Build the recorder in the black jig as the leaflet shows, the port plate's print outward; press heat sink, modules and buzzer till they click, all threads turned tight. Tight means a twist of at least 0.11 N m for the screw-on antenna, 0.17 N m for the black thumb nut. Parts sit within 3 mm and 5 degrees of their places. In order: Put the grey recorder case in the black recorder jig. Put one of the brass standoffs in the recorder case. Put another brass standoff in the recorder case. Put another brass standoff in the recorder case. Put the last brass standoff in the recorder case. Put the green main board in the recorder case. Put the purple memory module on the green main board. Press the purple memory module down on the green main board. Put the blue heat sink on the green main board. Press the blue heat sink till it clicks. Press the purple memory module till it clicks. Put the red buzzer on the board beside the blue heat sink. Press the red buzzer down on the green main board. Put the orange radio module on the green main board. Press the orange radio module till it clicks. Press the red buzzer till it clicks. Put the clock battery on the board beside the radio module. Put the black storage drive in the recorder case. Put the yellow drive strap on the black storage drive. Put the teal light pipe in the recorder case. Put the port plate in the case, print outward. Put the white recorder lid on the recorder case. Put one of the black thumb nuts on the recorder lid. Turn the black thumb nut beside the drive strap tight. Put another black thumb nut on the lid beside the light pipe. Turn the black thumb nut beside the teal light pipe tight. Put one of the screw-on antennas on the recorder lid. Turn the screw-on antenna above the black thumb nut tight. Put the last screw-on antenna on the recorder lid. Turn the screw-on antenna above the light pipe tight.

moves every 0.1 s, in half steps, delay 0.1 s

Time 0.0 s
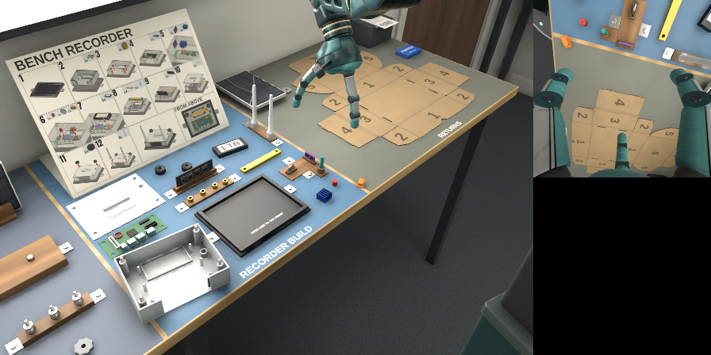C540 R538640482500600500456500590148t500416653i573542653m427542653e548557439

hold
R494500502503494501500
R487502505505486502500
R471504509512470504500
R457504512519452506500
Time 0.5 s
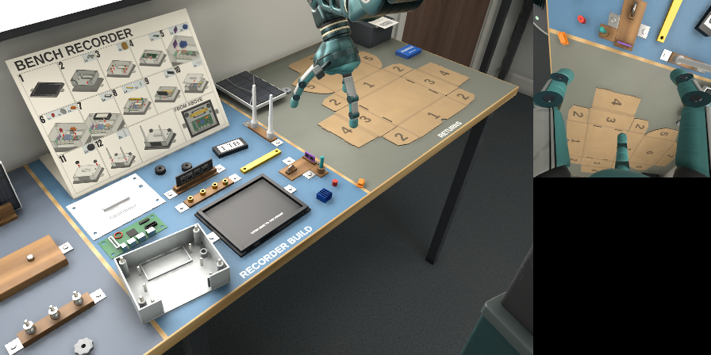C540 R536640483499600502450497586148t500416653i573542653m427542653e548559438

R446498503524436506500
R442486492527426503500
R441480473523422500500
R443478457518424496500
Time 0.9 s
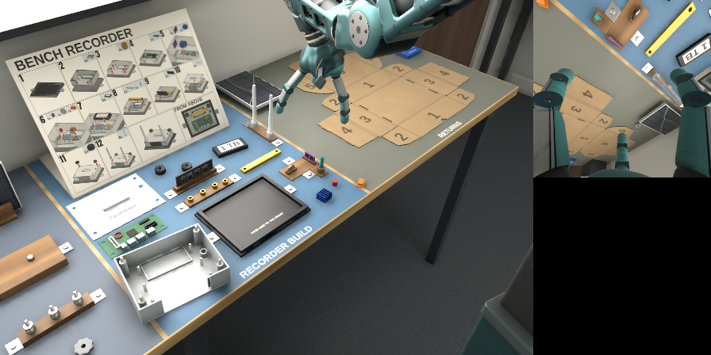C540 R525638483491598517417483553148t500416653i573542653m427542653e545570426

R448482440512426493500
R451488426505430492500
R456494416498434488500
R463496411495438487500
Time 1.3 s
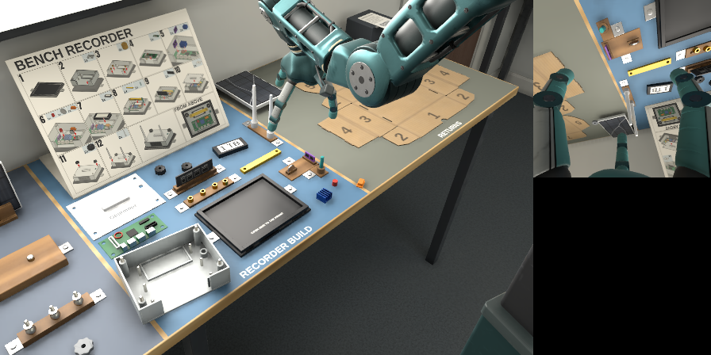C540 R515635470487598517401486504148t500416653i573542653m427542653e543581409

R470496409494438485500
R477496408494438485500
R477494410494440485500
R478496412493440488500
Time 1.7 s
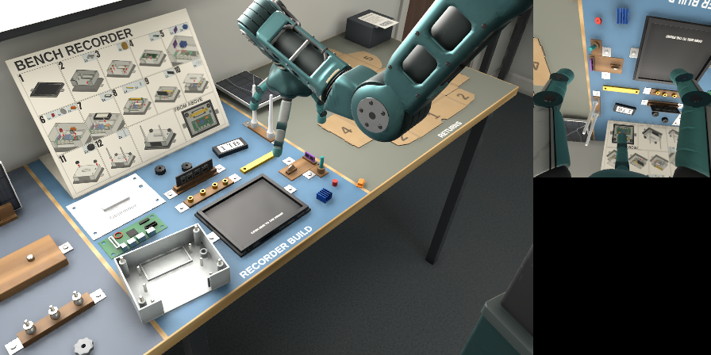C540 R509634451492599509408496461148t500416653i573542653m427542653e544587396

R475498415494440489500
R474502418493440492500
R476502424493444494500
R482500434495450493500
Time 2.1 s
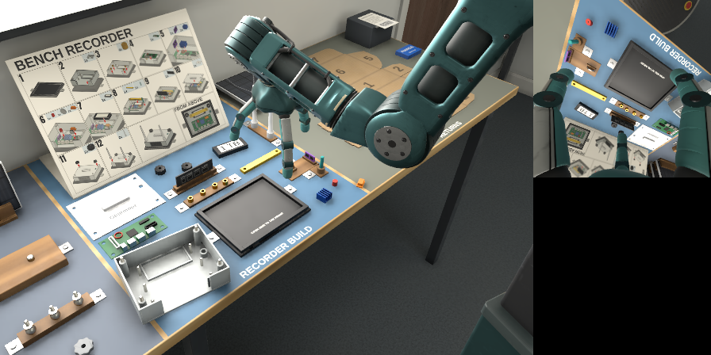C540 R504634433497600503432500427148t500416653i573542653m427542653e548590386

R487500449496460495500
R492500467497472497500
R497500482497486499500
hold
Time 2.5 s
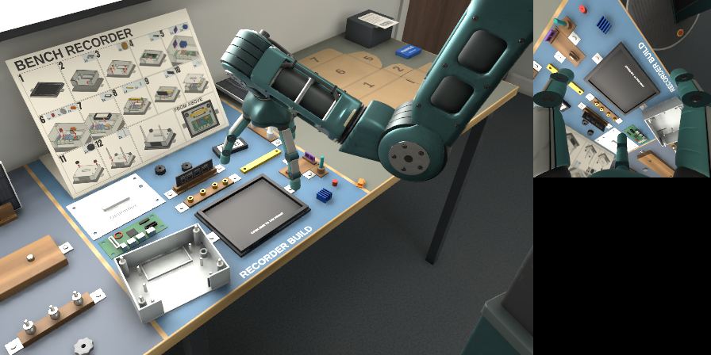C540 R502634424500600500453500412148t500416653i573542653m427542653e551592380

R499500498500500500500
hold
Rt500497499i502501499m498501499
Rt500483491i505503498m495503498
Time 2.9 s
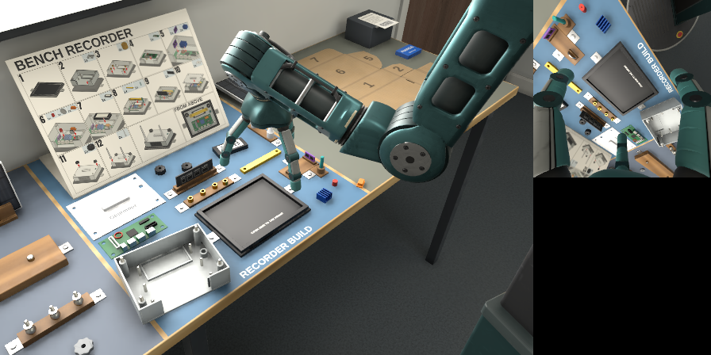C540 R502634423500600500454500411148t500416653i573542653m427542653e551592380

Rt500479488
R501500502t500484490
hold
hold
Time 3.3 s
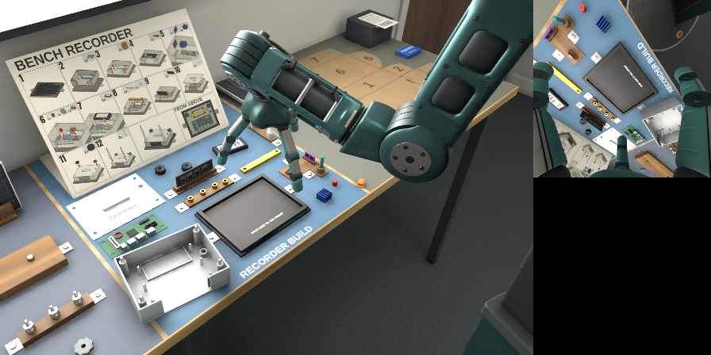C540 R502634424500600500453500412148t500395641i577545651m423545651e551592380

hold
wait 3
R492504490500494500500
R483508477500486500500
R467516457500472500500
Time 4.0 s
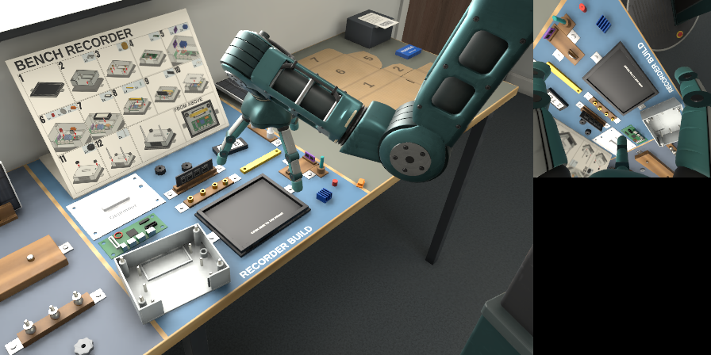C540 R501634423500600500454500411148t500394640i577545651m423545651e551592380

R450522440500462500500
R437528421500452500500
R429530411498444501500
R425532406498442501500
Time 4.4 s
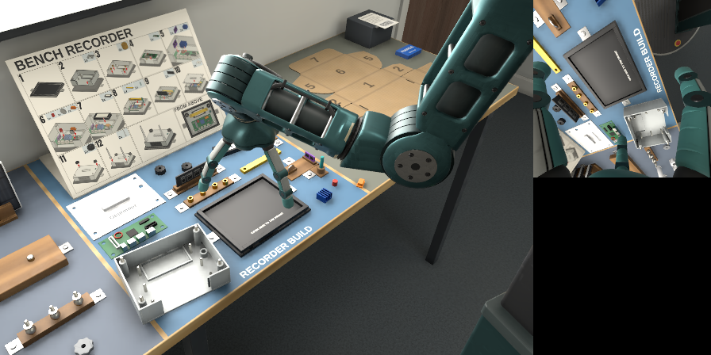C540 R492638412501600501478501402148t500394640i577545651m423545651e550592377

R423532407499442503500
R423534407499440503500
R425534408498442501500
R433528416498448501500
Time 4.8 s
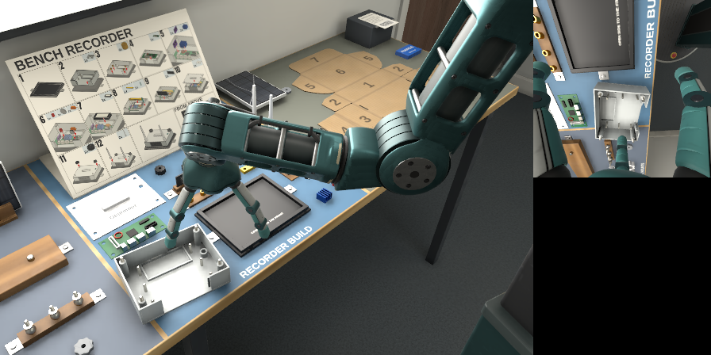C540 R476645392501600500520500402148t500394640i577545651m423545651e546591372

R441524428499454503500
R458518450499466503500
R473510467499478503500
R488504485
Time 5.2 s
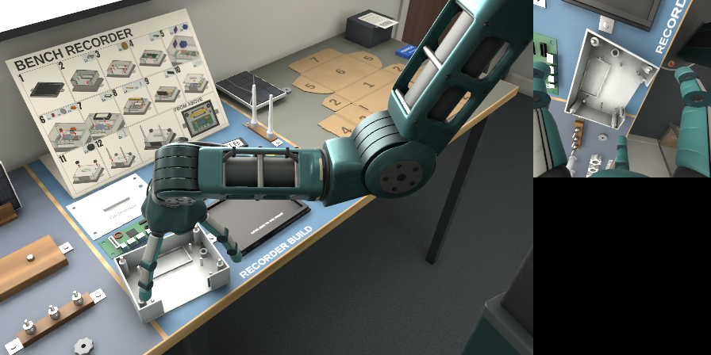C540 R464650378500600500550500413148t500394640i577545651m423545651e539589368

hold
R500500500500500500500
hold
hold
R498506501
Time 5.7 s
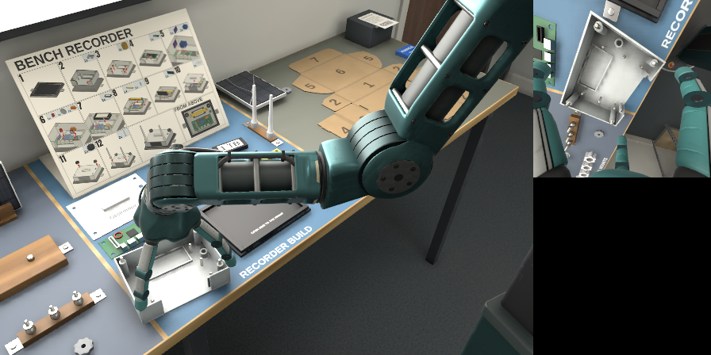C540 R463651376500600500554500416148t500394640i577545651m423545651e538588368

R501516502
R501530502
R500540500
R500542500
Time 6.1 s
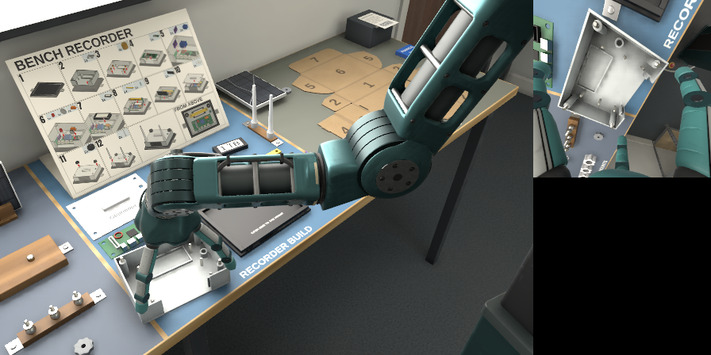C540 R463654376500600500554500416148t500394640i577545651m423545651e538588368

R500536500
R500526500
R500514500
hold
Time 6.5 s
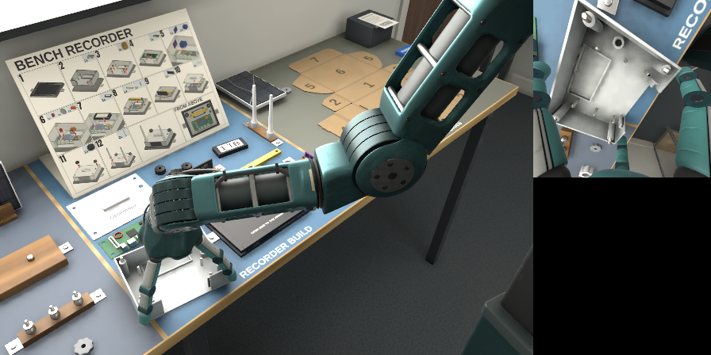C540 R463662376500600500554500416148t500394640i577545651m423545651e536588368

hold
hold
R500500500t500511507i495497501m505497501
hold
Ri495497501m505497501
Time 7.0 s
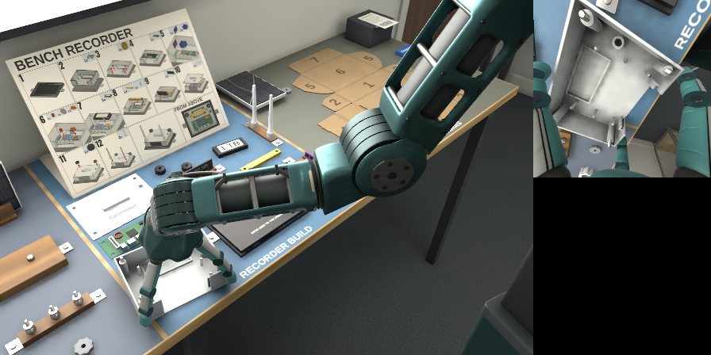C540 R463662376500600500554500416148t500397642i576544651m424544651e536588368

Rt500509505i494497501m506497501
Rt500511506i493496501m507496501
Ri492495501m508496501
Rt500510505i490494502m510494502
Ri486492503m513493503
Ri485491504m514492504
hold
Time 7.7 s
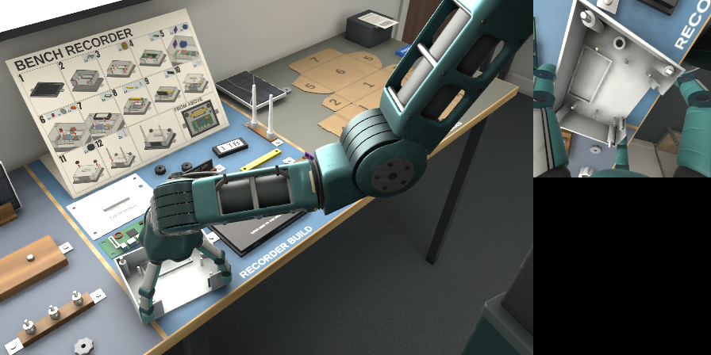C540 R463662376500600501554501416148t500400645i569540651m431540651e536588368

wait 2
R498498501
R500494500
R500486500
R501478502
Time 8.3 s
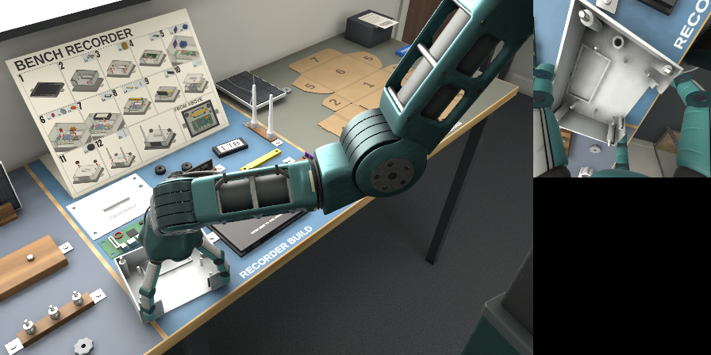C540 R463662376500600500554500416148t500399644i567538652m434538652e536588368

R501474504
R510472509
R522478526500498500500
R538484544500494500500
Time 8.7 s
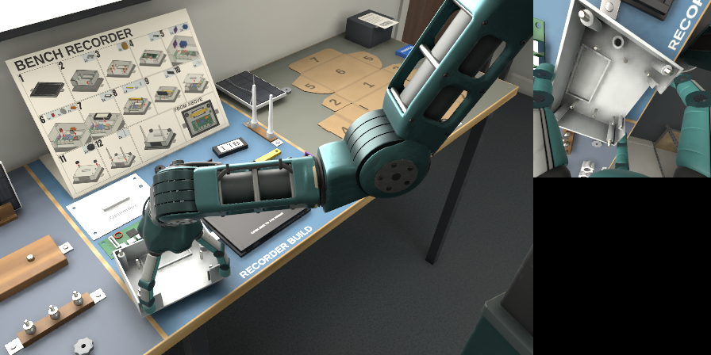C540 R463657376500600500554500416148t500399644i566538652m434538653e538588368

R553492563500492500500
R565496576501490502500
R574502585501490502500
R576502589502490499500
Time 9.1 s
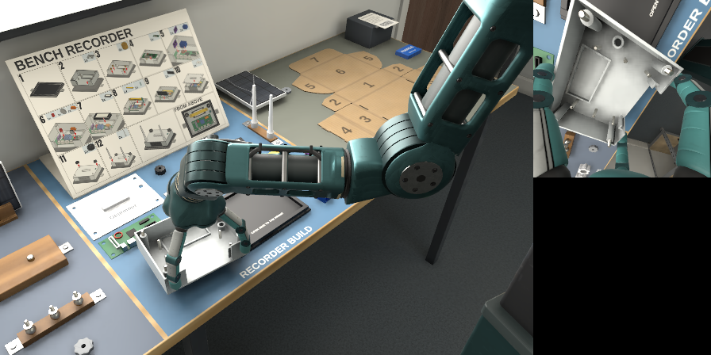C540 R473655388500600500558500419148t500399644i566538652m434538653e550592372

R575502587502490499500
R573502586502490499500
R567504577502490499500
R557502568503492501500
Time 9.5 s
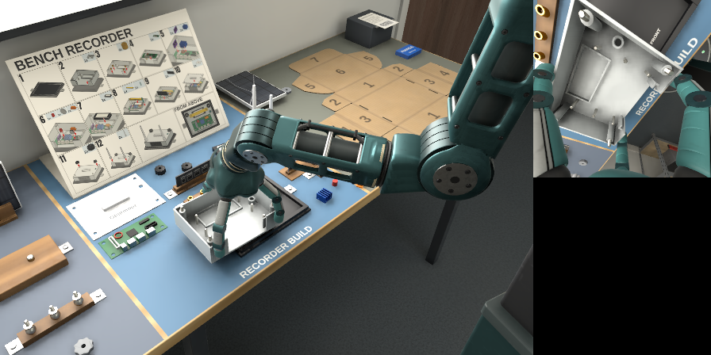C540 R489656406500600500564500423148t500399644i566538652m434538653e563594373

R542500549501494502500
R528500530500496500500
R512500515
hold
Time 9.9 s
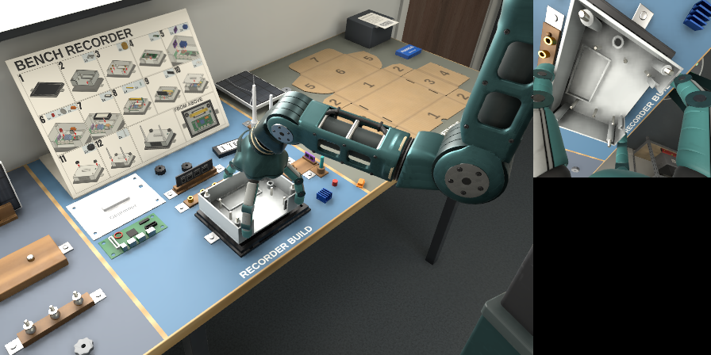C540 R498656417499600500567500426148t500399644i566538652m434538653e568594372

R500498500502500499500
R500498500
hold
R501500502504500500500
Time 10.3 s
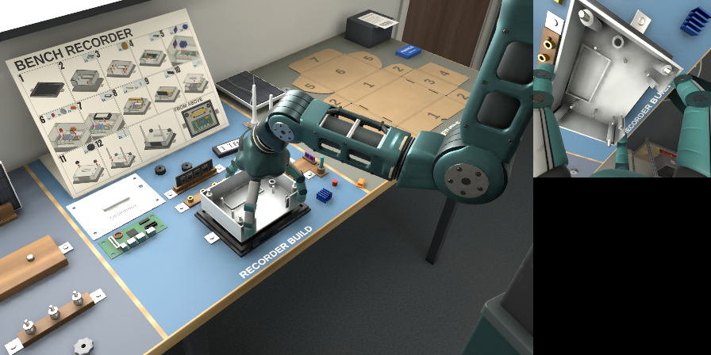C540 R498656417500600500568500426148t500399644i566538652m434538653e568594372

R500502504506500500500
R501506502506500500500
R501508502506500500500
R502510499
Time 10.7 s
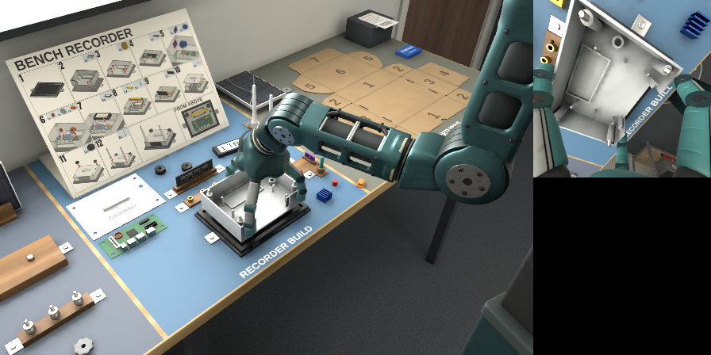C540 R498657418500600504568503426148t500399644i566538652m434538653e568594372

R500508500
R499504498
R499502496
R500500494
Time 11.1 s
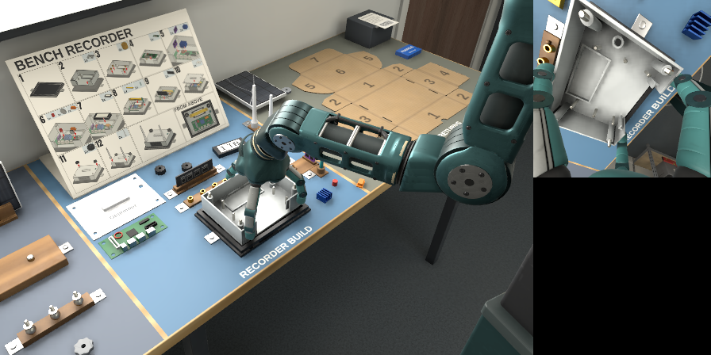C540 R498658418500600505568504426148t500399644i566538652m434538653e569594372

R501500491
R500500496498500501500
R499502498496500501500
R500502500496500500500
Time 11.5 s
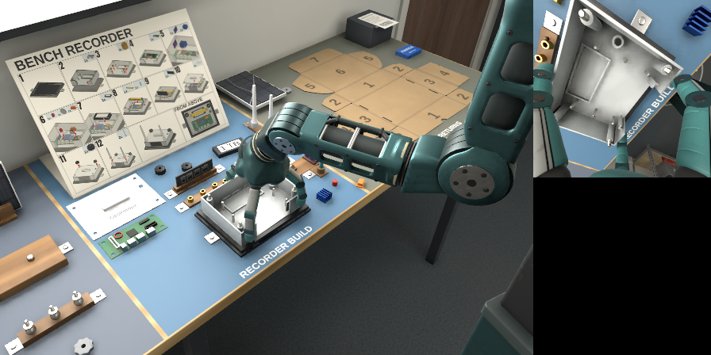C540 R498659417500600505568504426148t500399644i566538652m434538653e569594371

R498502501496500500500
R499504503496500500500
R499506503
R500506504498500501500
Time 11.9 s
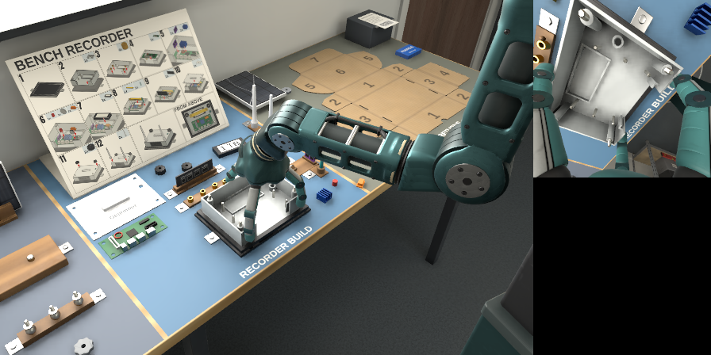C540 R498659417500600502567501426148t500399644i566538652m434538653e568594372

hold
hold
R500500500
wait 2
Rt500493495i504502500m496502500
Rt500489492i503502501m497502501
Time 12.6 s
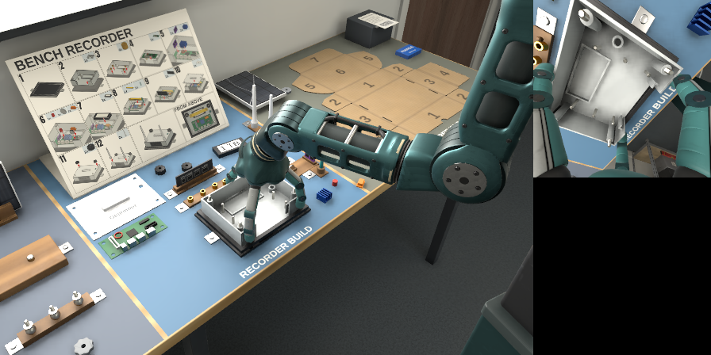C540 R498660418500600501567501426148t500399644i566538653m434538653e568594372

Rt500487490i502501501m498501501
Rt500496497i503502500m496502500
R501502502t500504503i506503498m494503498
Rt500507505
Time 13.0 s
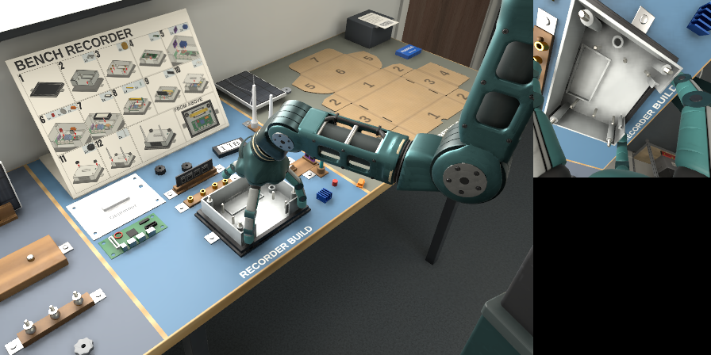C540 R498660418500600501567501426148t500387635i570540653m430540653e568594372

R500500500t500506504
hold
Rt500502502
hold
hold
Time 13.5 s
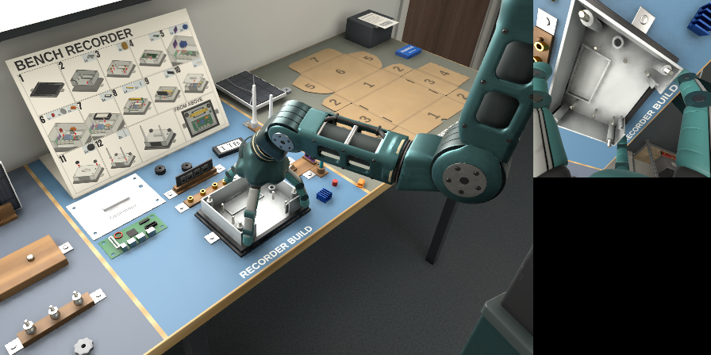C540 R498660418500600501567501426148t500395641i574543651m425543652e568594372

R500492500t500501500
R500484500
R500474500
R500470500
